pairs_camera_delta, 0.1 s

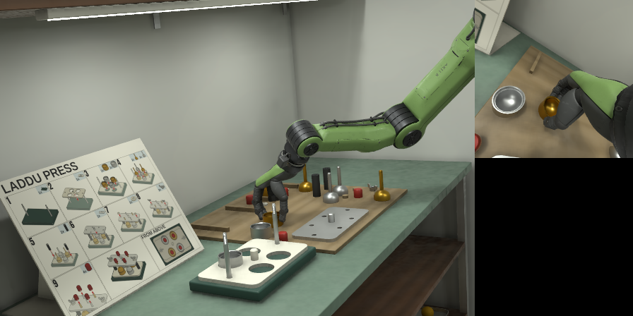R 87 141 1639, 10 97 21, -73 -7 68, 43, tips 16 17 124, 24 76 125, 6 76 125, -10 40 63. Base. Camera 521, -10 -97 -21

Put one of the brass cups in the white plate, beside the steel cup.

position x=-1 y=-5 z=-1 rotation rx=+0.1 ry=+0.5 rz=+0.1 grip=-15 thumb thumb_x=+1 thumb_y=+18 thumb_z=-3 index index_x=-1 index_y=-10 index_z=-1 middle middle_x=+0 middle_y=-10 middle_z=-2 ring ring_x=+0 ring_y=+0 ring_z=-2 | base forward=+0 left=+0 turn_left=+0.0
